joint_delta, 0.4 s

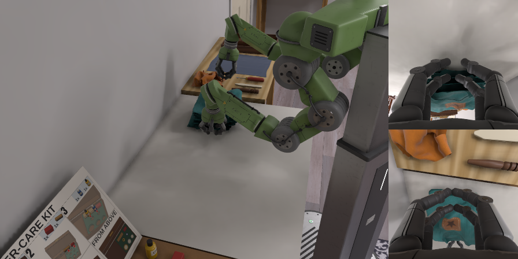R joints -19 39 37 36 138 129 -71, 655 23 141, 12 12 -99, -69 -70 -17, 0, tips 18 -10 144, 18 5 142, -18 7 143, -18 -7 143. L joints 24 -43 72 84 64 -125 -109, 431 257 50, 32 -23 -92, 70 72 6, 18, tips 18 21 145, 18 -13 145, -18 -12 145, -18 12 145. Torso joints 640. Base. Camera -579 984 916, 70 -43 -57, -56 -83 -5

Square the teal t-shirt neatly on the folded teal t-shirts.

R505498490508516483507529t500487503i500518505m500515504r500485504 L499501498499499502499503t500498501i500493502m500493502r500507502 B500500500
